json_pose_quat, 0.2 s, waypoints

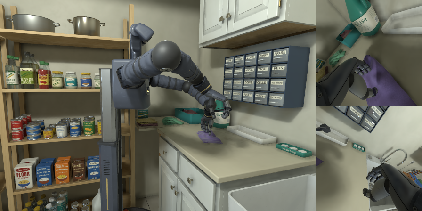R 500 -195 1122, 9 0 -100, 100 1 9, 27, tips 15 26 125, 21 68 125, 4 68 125, -12 68 122, -27 70 110. L 522 150 945, 0 -1 -100, -5 -100 1, 53, tips 15 -13 124, 21 -80 126, 4 -81 126, -13 -82 122, -27 -84 109. Base. Camera 288 -1078 1286, -9 99 -13, 100 10 1
{"right": {"position": [0.500, -0.195, 1.122], "rotation": [0.031, 0.704, 0.709, 0.033], "gripper": 0.027, "thumb": [0.015, 0.026, 0.125], "index": [0.021, 0.068, 0.125], "middle": [0.004, 0.068, 0.125], "ring": [-0.012, 0.068, 0.122], "little": [-0.027, 0.070, 0.110]}, "left": {"position": [0.522, 0.150, 0.945], "rotation": [0.003, 1.000, -0.027, -0.002], "gripper": 0.053, "thumb": [0.015, -0.013, 0.124], "index": [0.021, -0.080, 0.126], "middle": [0.004, -0.081, 0.126], "ring": [-0.013, -0.082, 0.122], "little": [-0.027, -0.084, 0.109]}, "base": [0.000, 0.000, 0.000]}

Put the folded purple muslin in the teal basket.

{"right": {"little": [-0.027, 0.071, 0.110]}, "left": {"position": [0.524, 0.148, 0.932], "rotation": [0.004, 1.000, -0.024, -0.002], "thumb": [0.015, -0.012, 0.124], "middle": [0.004, -0.080, 0.126], "little": [-0.027, -0.083, 0.109]}}
